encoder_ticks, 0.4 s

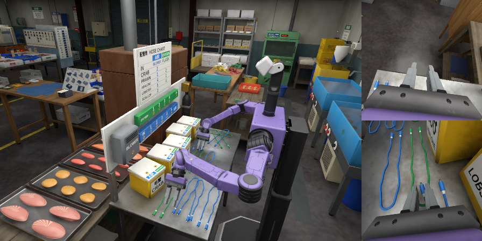R joints 65 60 89 101 104 52 -85, 471 -133 23, 1 71 -70, 100 0 2, 19. L joints 147 96 29 115 -88 -128 -26, 405 570 159, 0 64 -77, 100 0 0, 28. Torso joints 796. Base. Camera 104 1255 929, 32 -84 -43, -93 -37 3
2788,2727,3062,3199,3233,2639,1076,19,3722,3137,2374,3357,1048,591,1755,28,796,0,0,2048

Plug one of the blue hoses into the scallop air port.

2791,2726,3057,3199,3227,2643,1084,0,3722,3136,2373,3357,1049,591,1756,28,795,0,0,2048
